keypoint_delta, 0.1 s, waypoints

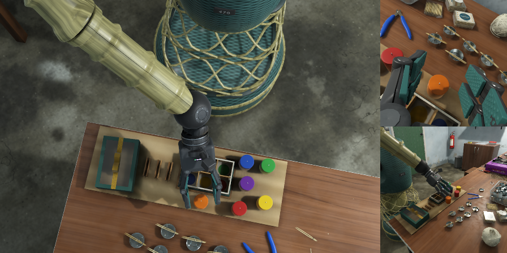R 30 1140 108, 10 63 -77, -99 0 -13, 60. Camera 1236, 0 97 24, 100 0 0

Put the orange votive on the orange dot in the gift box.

R497501493505500504506500498
